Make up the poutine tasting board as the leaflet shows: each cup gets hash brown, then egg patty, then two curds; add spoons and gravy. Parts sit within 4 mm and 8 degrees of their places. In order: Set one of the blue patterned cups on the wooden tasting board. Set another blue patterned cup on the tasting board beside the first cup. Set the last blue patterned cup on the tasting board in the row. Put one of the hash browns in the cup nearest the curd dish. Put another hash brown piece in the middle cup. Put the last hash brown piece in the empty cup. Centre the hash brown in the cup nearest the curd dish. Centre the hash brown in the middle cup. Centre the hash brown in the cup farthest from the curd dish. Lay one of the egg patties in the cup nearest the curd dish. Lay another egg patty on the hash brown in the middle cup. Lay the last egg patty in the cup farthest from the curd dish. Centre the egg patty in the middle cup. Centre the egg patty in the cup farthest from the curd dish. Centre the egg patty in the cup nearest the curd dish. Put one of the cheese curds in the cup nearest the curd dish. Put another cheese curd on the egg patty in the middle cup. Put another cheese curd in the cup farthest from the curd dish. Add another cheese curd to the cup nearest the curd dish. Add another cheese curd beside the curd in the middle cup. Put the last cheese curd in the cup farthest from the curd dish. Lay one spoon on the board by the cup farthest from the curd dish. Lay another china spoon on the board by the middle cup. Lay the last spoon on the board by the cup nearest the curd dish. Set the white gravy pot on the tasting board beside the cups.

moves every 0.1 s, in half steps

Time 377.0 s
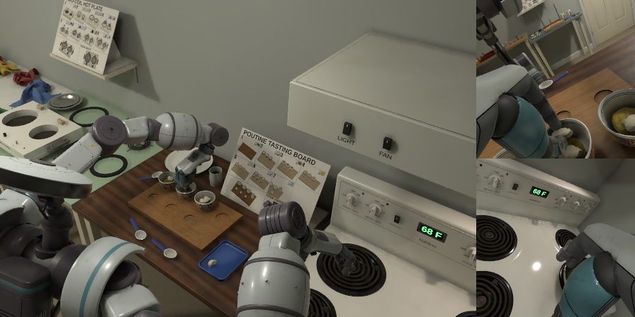C535 R549727448500600500597500524119t521486652i530630654m506630655e496711336 L442786612480598494564517575001t522458652i524426654m509445586e385704578

hold
L499500502
L501500504e507498496
Le511496495
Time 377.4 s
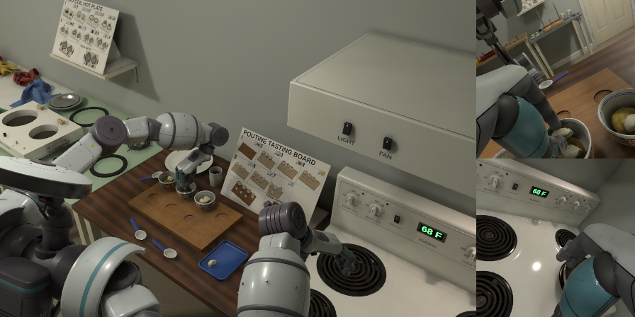C535 R549726448500600500597500524119t521486652i530630654m506630655e496711336 L442786612480598494564517575001t522458652i524426654m509445586e386704578

hold
L500498500
hold
hold
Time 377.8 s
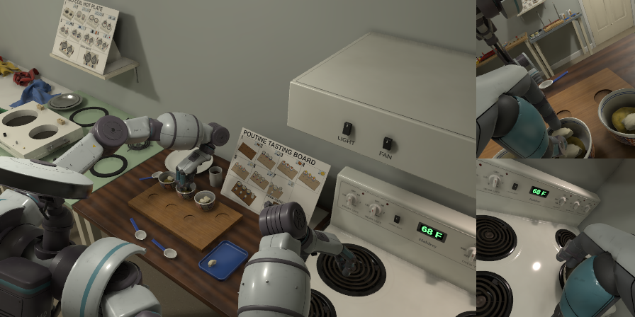C535 R549727448500600500597500524119t521486652i530630654m506630655e496711336 L442786612480598495564517575001t522458652i524426654m509445586e387704578

hold
Lt500499500i500501500
L498500499498500501500t499500500i500501500
Lt500501500i500499500
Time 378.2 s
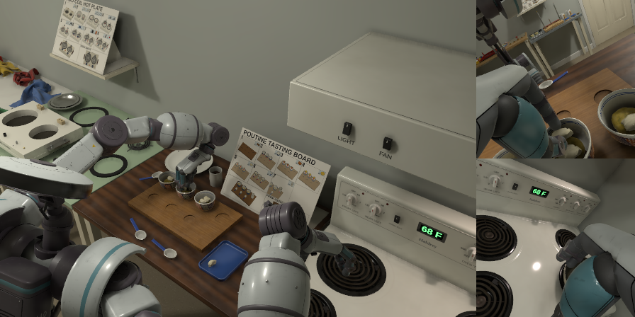C535 R549727448500600500597500524119t521486652i530630654m506630655e496711336 L442786612480598494564518575002t522458652i524426655m509445586e386704578

hold
L500498500
L500492500
L500474500e506474492
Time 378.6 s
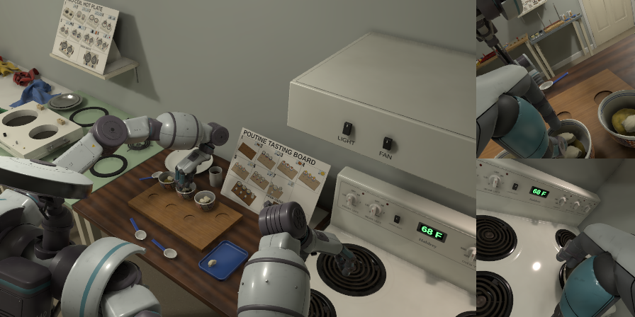C535 R549727448500600500597500524119t521486652i530630654m506630655e496711336 L442785612480598494564518575003t522459652i524426654m509445586e386703578

L501458498t500501500i500498500m500500503e510456485
L505446488502496499500t500502501m500501504e503452489
L511448472502488499500i500498501m500501505e489460499
L520470446502476499500t500502501m500501504e468480513
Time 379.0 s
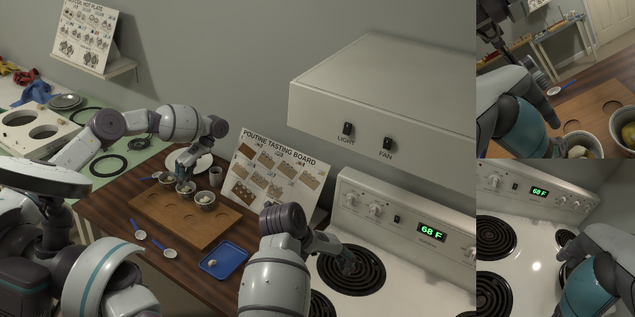C535 R549727448500600500597500524119t521486652i530630654m506630655e496711336 L443775609481598494561517578005t522460653i524424655m509446589e386694576

L529494421503466497500i500499500m500500503e450502529
Re499502498 L535514405503458497500e436528539
L538522393503452497500e432550545
L541526390503450497500e433566542
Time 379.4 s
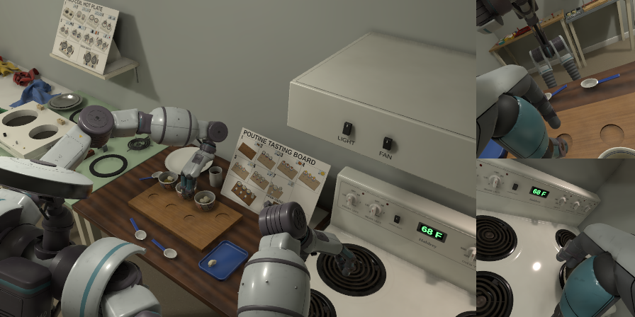C535 R549726448500600500597500524119t521486652i530630654m506630655e496711336 L450776590483598494537512592006t522461653i524423655m509446592e375698583

L540528388503450495500e439582541
L542528388503450495500e445582533
L540528388503450497500e453576524
L542526388503452497500e471552515
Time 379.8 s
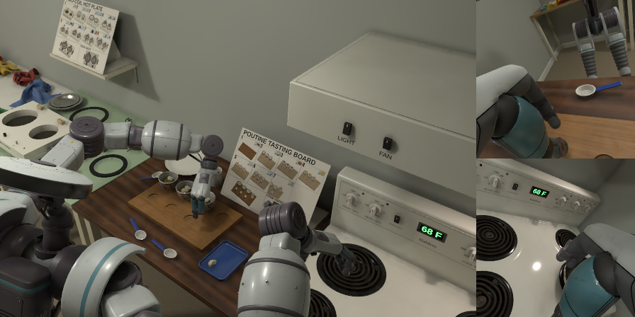C535 R549727448500600500597500524119t521486652i530630654m506630655e496711336 L458782569487599494507507599006t522461653i524423655m509446592e364713589

L542526388503452497500e479520508
L542526388503450497500e488498503
L541526390504452499500e496486499
L539526397504456499500e509484495
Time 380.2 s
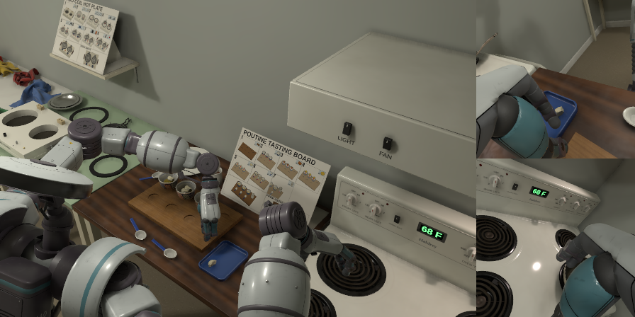C535 R549726448500600500597500524119t521486652i530630654m506630655e496711336 L468788543488599494468502595006t522461653i524423655m509446592e364713589

L534524409504460499500e515480494
L526516432501470498500e513482494
L516510456499480496500e509484495
L508506479e503490497
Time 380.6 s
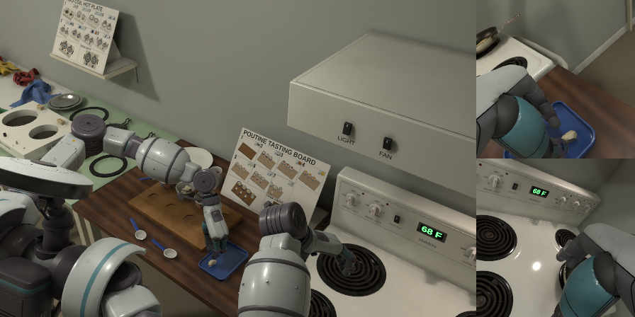C535 R549727448500600500597500524119t521486652i530630654m506630655e496711337 L474792527489599494448499585006t522461653i524423655m509446592e367708587

L502502493e498500501
L500500500499500498500e495508504
hold
hold
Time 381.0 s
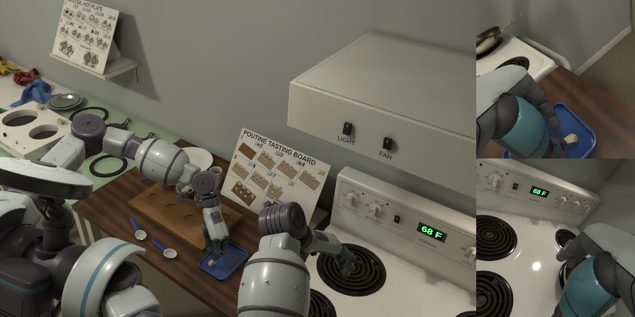C535 R549727448500600500597500524119t521486652i530630654m506630655e496711337 L474792527490599494447500585006t522461653i524423655m509446592e367709588

hold
L499502498
L499502498
L499502498
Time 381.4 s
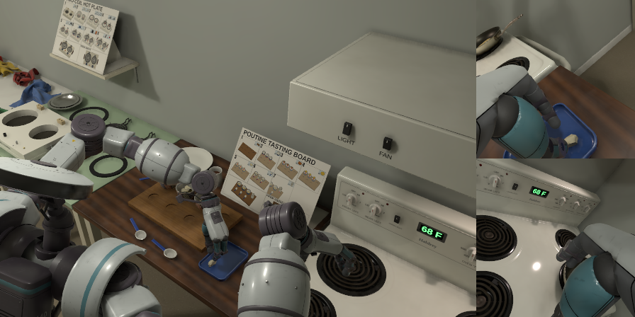C535 R549726448500600500597500524119t521486652i530630654m506630655e496711337 L474792526490599494447500585006t522461653i524423655m509446592e367709588

hold
hold
hold
L498514499t500502500i499498500
L495528497502498499500
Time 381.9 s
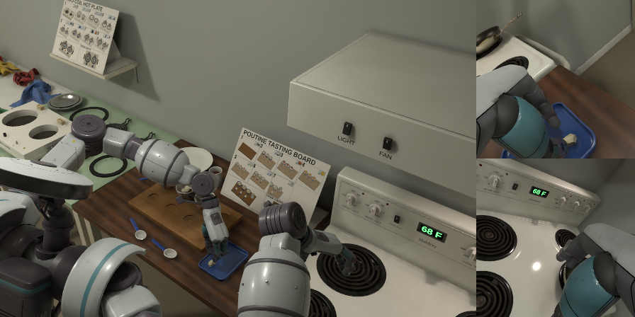C535 R549726448500600500597500524119t521486652i530630654m506630655e496711337 L474793526490599494447500585007t522462653i524422655m509446592e367709588

L495532497
L498526499e504506499
L498524501
L498520501
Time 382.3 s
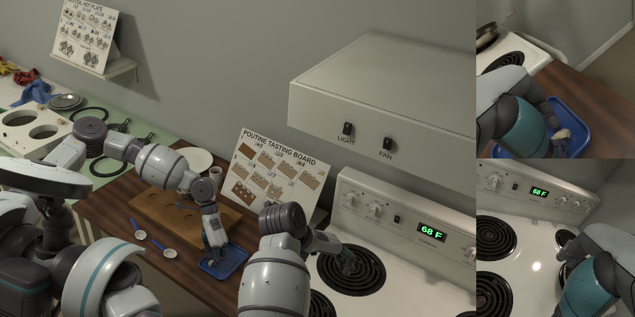C535 R549727448500600500597500524119t521486652i530630654m506630655e496711337 L473800526490599494446500584009t521463653i523421655m509446592e368711588

hold
L500504500
hold
hold
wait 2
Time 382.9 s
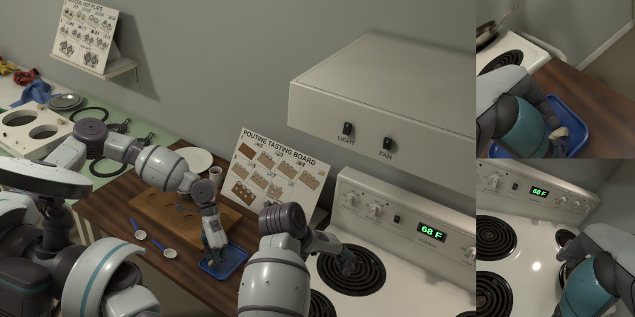C535 R549727448500600500597500524119t521486652i530630654m506630655e496711337 L473801526491599494446500584009t521463653i523421655m509446592e368713588

L501498502
L501496502
hold
hold
hold
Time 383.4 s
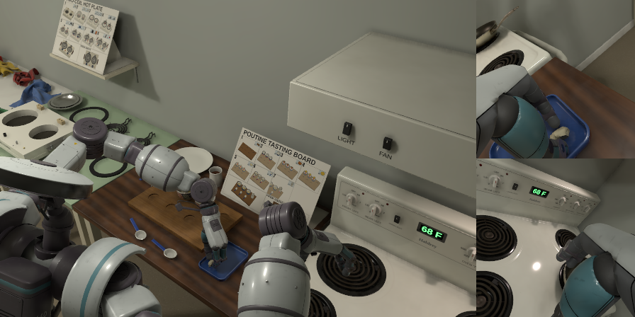C535 R549727448500600500597500524119t521486652i530630654m506630655e496711337 L473801526491599494446500584009t521463653i523421655m509446592e367712588

Le500508500
Le493532504
Le488556508
Le488566508
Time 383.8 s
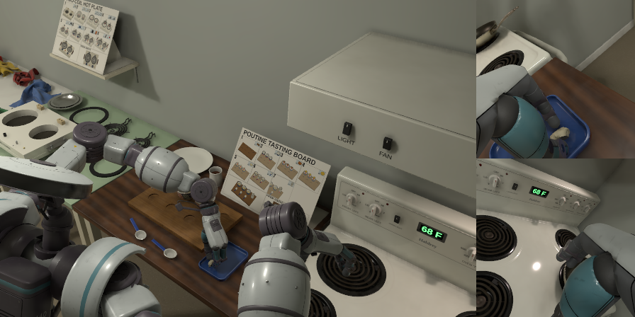C535 R549727448500600500597500524119t521486652i530630654m506630655e496711336 L474800526491599494446500584009t521463653i523421655m509446592e366719589

L500500500e488564503
Le490564501
Le491566498
Le493568496
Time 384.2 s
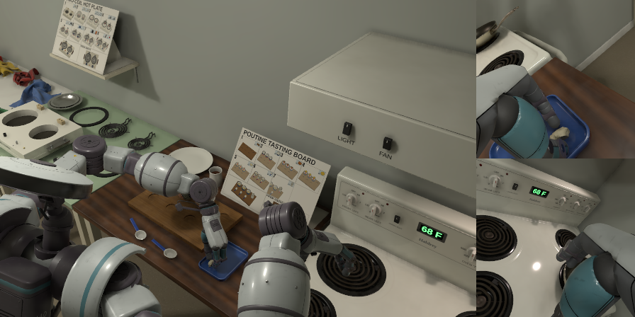C535 R549727448500600500597500524119t521486652i530630654m506630655e496711337 L473801526491599494446500584009t521463653i523421655m509446592e363733589

Le494566493
Le495568491
L498502499t500496500i500502500e497560490
L497502497501502502500t500494500i500504500e498542492
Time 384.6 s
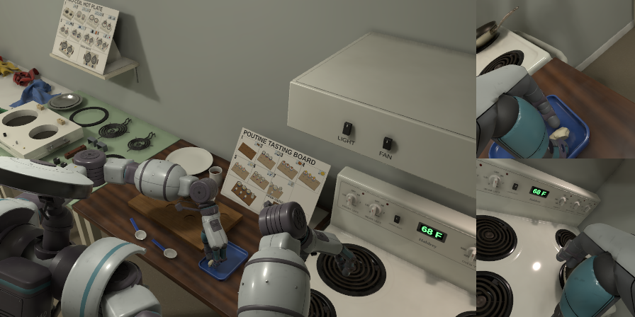C535 R549727448500600500597500524119t521486652i530630654m506630655e496711336 L473801526491599494446500584009t521463653i523421655m509446592e362747588

L496502495e500524494
Lt500499500i500502500
L500500500500500500500t500497499i500502499m500500499
Lm500500497
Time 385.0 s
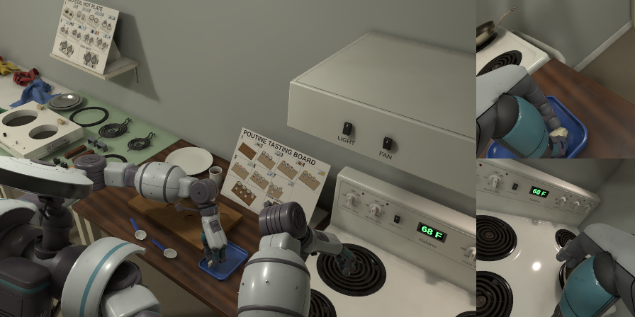C535 R549727448500600500597500524119t521486652i530630654m506630655e496711336 L473801526490599495447499585002t522458653i524425655m509446592e362750587

Lm500500496
Li500502500
L500500500500496500500m500500497
L502500501500486500500
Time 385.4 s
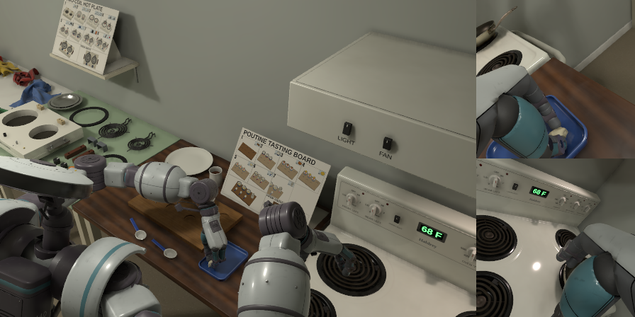C535 R549727448500600500597500524119t521486652i530630654m506630655e496711336 L473801526490599494446499584001t521457653i524425654m509446588e361750587

L506500505500474500500
L509498508500462500500
L511498509499454498500e470484513
L511498509499452498500
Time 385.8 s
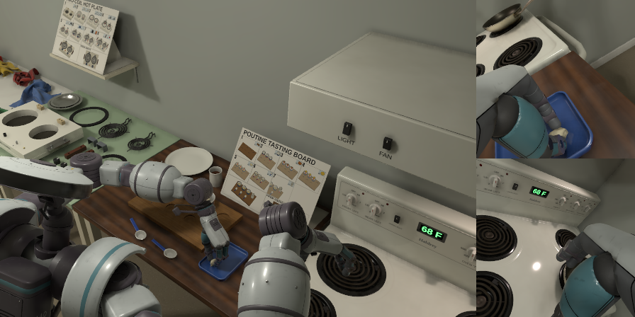C535 R549727448500600500597500524119t521486652i530630654m506630655e496711336 L475801527491599492426499567001t521457653i524426654m509446587e357748589

L511498509499452498500
L510496507499452498500
L510498507500452500500
L510500507502454499500
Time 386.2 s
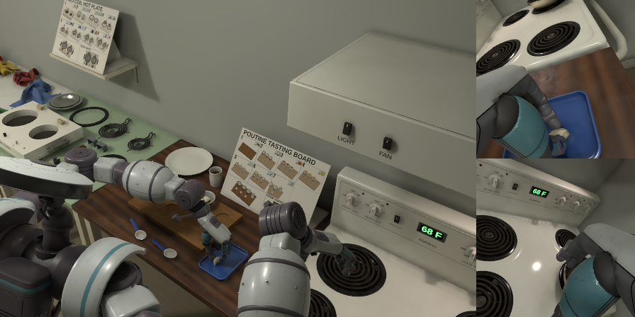C535 R549726448500600500597500524119t521486652i530630654m506630655e496711337 L477800529495599489407499537001t521457653i524426654m509446587e352745590

L510500507501454496500e487494504
L509498508499454490500
L506498507500454485500
L504500505501454483500
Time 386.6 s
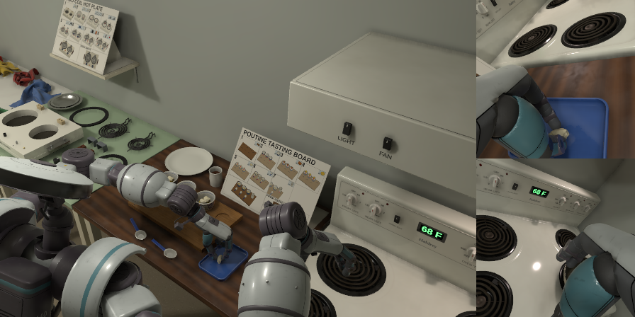C535 R549727448500600500597500524119t521486652i530630654m506630655e496711336 L480800531504599488400504503001t521457653i524426654m509446587e349746591

L506500505503454480500
L507500502505456480500
L507500502506456479500e498566480
L507500502507456481500
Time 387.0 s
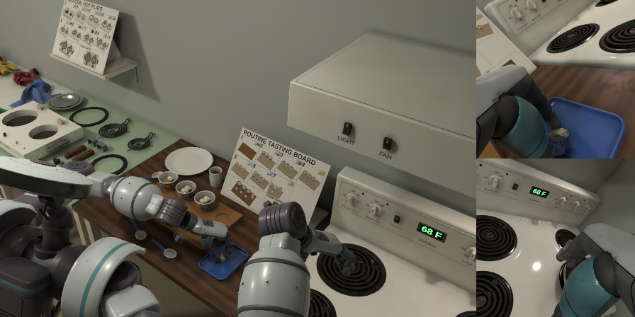C535 R549726448500600500597500524119t521486652i530630654m506630655e496711336 L482800532521598494406519471001t521457653i524426654m509446587e347759588

L506502500509454481500
L506502500511454482500e533564470
L508500500512458484500
L508500498511466488500
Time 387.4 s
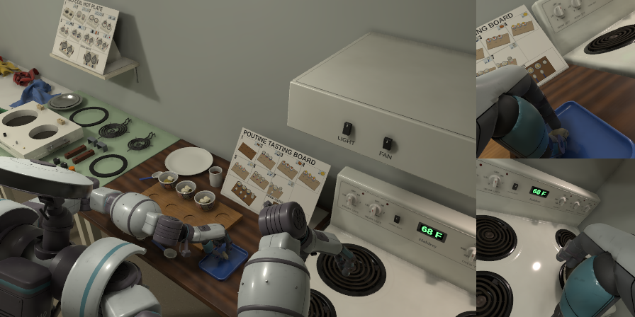C535 R549726448500600500597500524119t521486652i530630654m506630655e496711337 L484800533533594509423532445001t521457653i524426654m509446587e352772582

L504500499508476491500
hold
L500502500
L500502500502500501500
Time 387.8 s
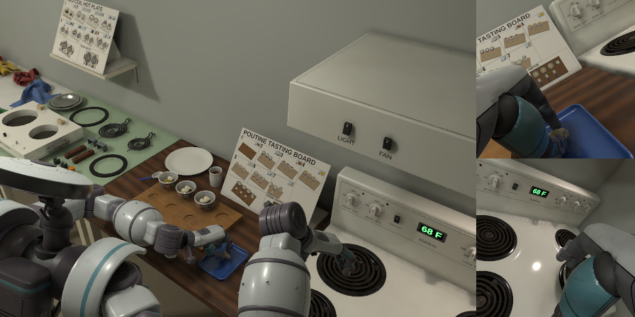C535 R549726448500600500597500524119t521486652i530630654m506630655e496711337 L484799533536592515431537438001t521457653i524426654m509446587e355776579

hold
Lt500499500
L499502498t500499500i500501500e504494501
L497504497501498502500t500501500i500499500
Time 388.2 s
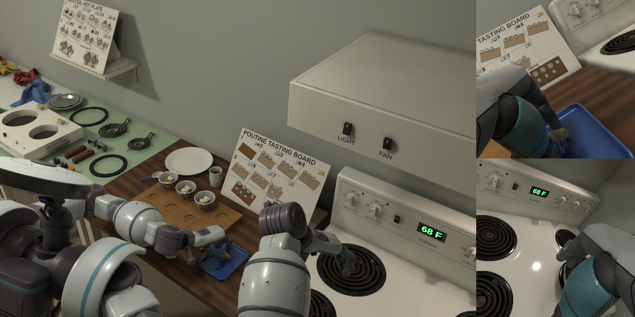C535 R549727448500600500597500524119t521486652i530630654m506630655e496711337 L484800533535592516431537438001t521457653i524426654m509446587e356776579

L497502497497500505500
L497500497494500508500t500502500i500498500
L495498497492500509500t500502500
L495500497493500510500t500506500i499495500m500500502
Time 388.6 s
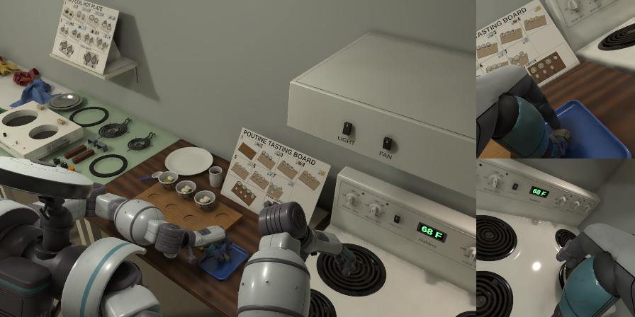C535 R549727448500600500597500524119t521486652i530630654m506630655e496711337 L483800532531594513429532437003t521459653i524424655m509446587e357775579

L495500497491500511500t500508500i499492500m500500503
L497498497491502511500t500508500
L497498497492502509500m500500503
L497496497494500508500m500500503
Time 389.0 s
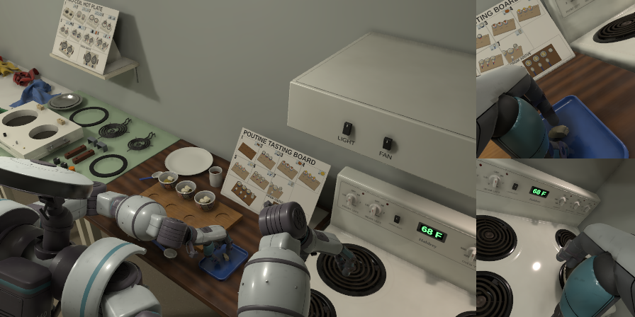C535 R549727448500600500597500524119t521486652i530630654m506630655e496711337 L482800531524597507426523436015t521467653i523417655m509446590e358774579

L498494499492500509500e509486504
L500482500492500509500
L500464500
L502450499499506502500
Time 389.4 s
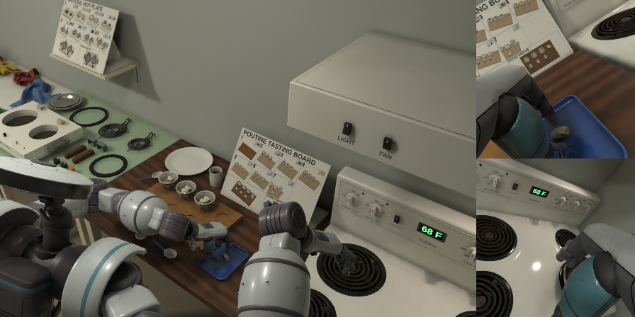C535 R549727448500600500597500524119t521486652i530630654m506630655e496711337 L482796531519598502426516435016t521468653i523416655m509446592e360771580

L502442501501516502500e497460518
L502452501499534502500e478456523
L503470503499554502500e454460528
L502492506497568503500e443468527
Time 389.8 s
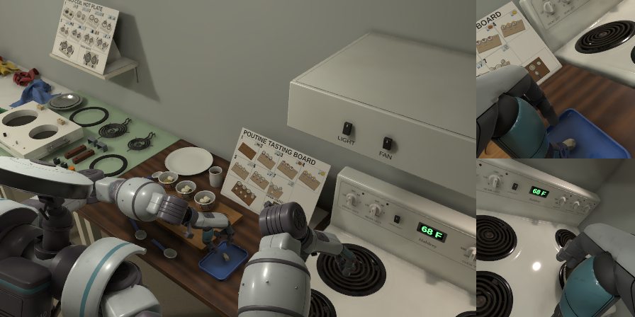C535 R549727448500600500597500524119t521486652i530630654m506630655e496711336 L482787531517599498412514455016t521468653i523416655m509446592e356762584

L502500506497574503500e448466523
L504506505497576503500
L505506503497576503500
L507506502495574504500
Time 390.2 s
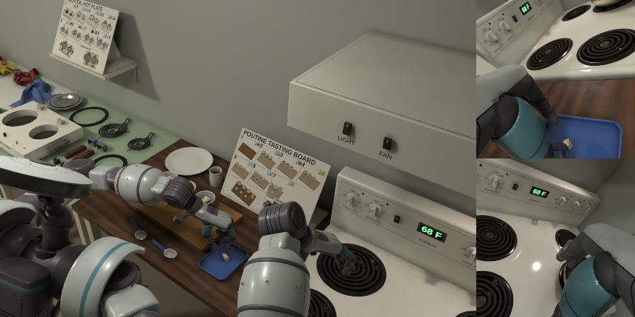C535 R549726448500600500597500524119t521486652i530630654m506630655e496711336 L482788531509599490401510508016t521468653i523416655m509446592e350754588

L507506504497572503500
L507508502499572502500
L506508500499574504500
L506508498499576504500
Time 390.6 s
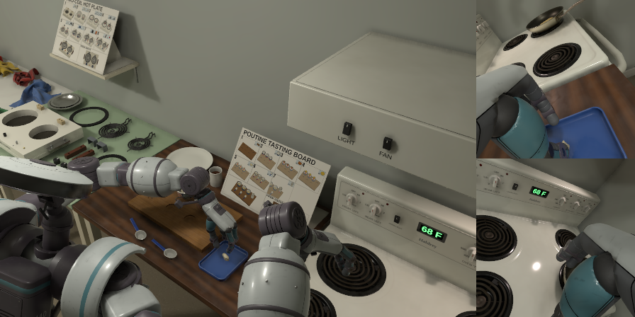C535 R549726448500600500597500524119t521486652i530630654m506630655e496711336 L483788531502599488415508552016t521468653i523416655m509446592e357753587

L506508498501578504500
L505510496504580505500
L505508496504580505500
L505508494504580505500e597482461
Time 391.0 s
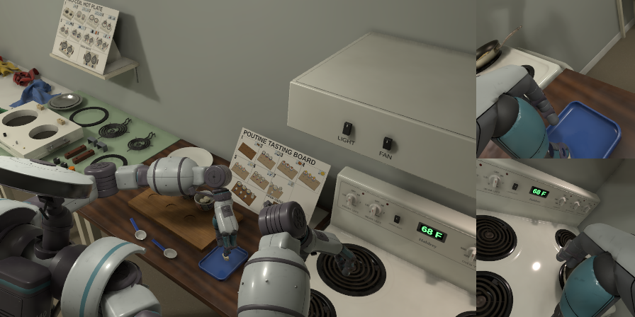C535 R549726448500600499597500524119t521486652i530630654m506630655e496711336 L484790531492599491464505593016t521468653i523416655m509446592e374754581

L505508494506580505500e595460462
L505510494507580502500e591422467
L503508497507580502500e586412467
L501508498507578502500e581416462
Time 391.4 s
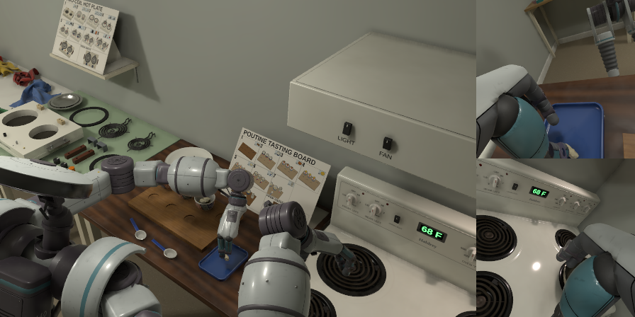C535 R549726448500600500597500524119t521486652i530630654m506630655e497711337 L484791530489599500522502598016t521468653i523416655m509446592e393741574

L501508498504574501500e569440459
L502504499504566501500e553464462
L499506498504550501500
L500504500504532501500
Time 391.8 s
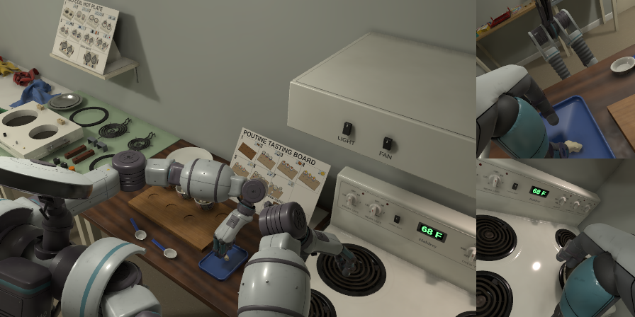C535 R549727448500600500597500524119t521486652i530630654m506630655e496711337 L485792530491599507563500577016t521468653i523416655m509446592e404733567

L500502500502516501500
hold
hold
L500500500502500499500
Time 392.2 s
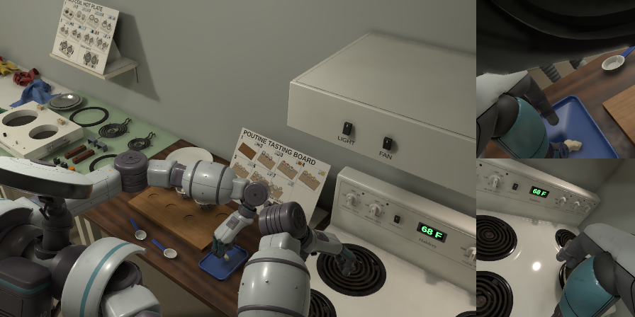C535 R549727448500600500597500524119t521486652i530630654m506630655e496711337 L485793530491599508569500573016t521468653i523416655m509446592e405733566

hold
hold
L499506502500512500500t500499500i500501500
L499510504501526498500t500496500i500504500
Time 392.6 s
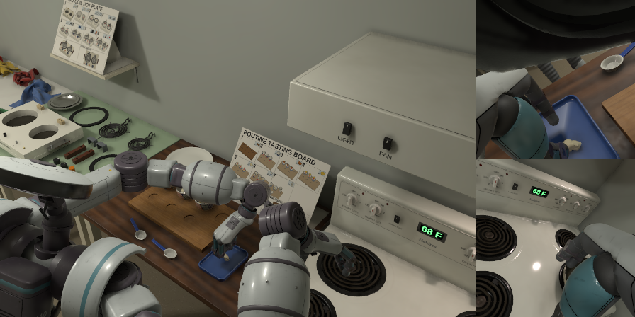C535 R549726448500600500597500524119t521486652i530630654m506630655e496711336 L485793530492599509571499570016t521468653i523416655m509446592e406733565

L500516506503540495500e514490490
L500518506503548495500t500499500i500501500e514486490
L499520504503546495500t500498500i500502500m500500498e512492490
L497522505501538498500t500499500m500500501e507498494
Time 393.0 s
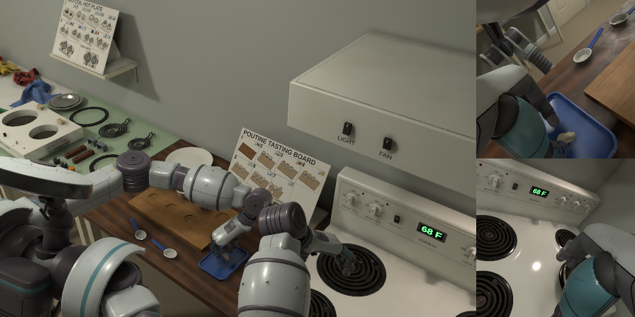C535 R549727448500600500597500524119t521486652i530630654m506630655e496711337 L485797532499599512589496545012t521465653i523419655m509446592e408731564

L499522504502522499500i500502500m500500499
L501522502502508499500t500501500m500500501
L500512500t500499500i500501500
Lt500498500i500502500m500500498
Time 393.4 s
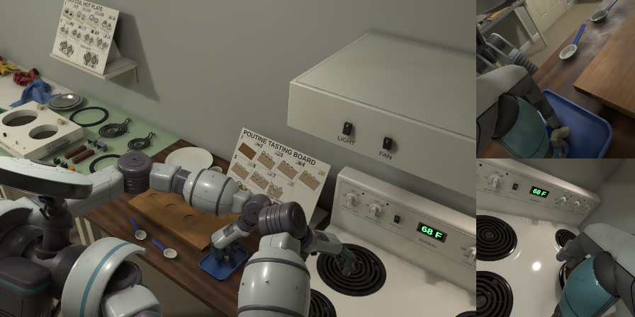C535 R549727448500600500597500524119t521486652i530630654m506630655e496711337 L485801532501599512593495535010t521464653i523421655m509446592e409732563

Lt500500501i500501500m500500501
L500500500i500499500
L500500500500502500500t500499500i500501500
Lt500495499i501504500
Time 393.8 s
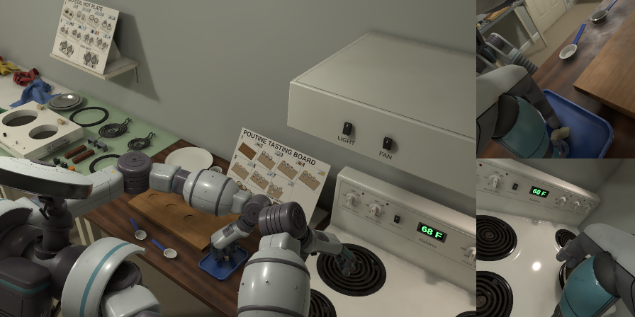C535 R549726448500600500597500524119t521486652i530630654m506630655e496711336 L485801532501599513593495535009t521464654i523421655m509446593e409732563

L502500499500504500500t500494499
Lt500498500i500501500
Lt500497500i500501500m500500497
Lt500499500i500501500m499500500
